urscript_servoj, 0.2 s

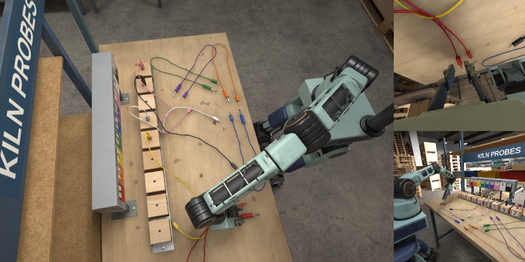R joints -38 72 -19 45 33 95 25, 463 357 71, -54 3 -84, -6 -100 1, 30. Torso joints 384. Base. Camera 664 421 1008, -10 -40 -91, -99 16 4
servoj([-0.6607, 1.2480, -0.3248, 0.7891, 0.5823, 1.6665, 0.4313])
rq_move(199)
set_torso([0.384])
set_base([0.000, 0.000, 0.0000])

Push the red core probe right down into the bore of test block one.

servoj([-0.6545, 1.2504, -0.3201, 0.7928, 0.5876, 1.6615, 0.4288])
rq_move(200)
